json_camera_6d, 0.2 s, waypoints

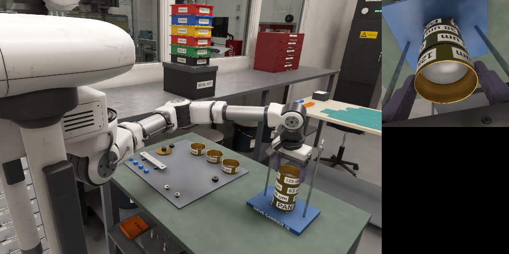R 329 154 855, 15 84 53, -68 -30 67, 76. Base. Camera 1440, 4 -93 -37
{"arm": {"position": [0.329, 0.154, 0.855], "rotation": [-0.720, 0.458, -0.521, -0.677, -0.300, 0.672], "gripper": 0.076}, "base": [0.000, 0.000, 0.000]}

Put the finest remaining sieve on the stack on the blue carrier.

{"arm": {"position": [0.329, 0.158, 0.856], "rotation": [-0.720, 0.459, -0.521, -0.677, -0.300, 0.672], "gripper": 0.068}, "base": [0.000, 0.000, 0.000]}
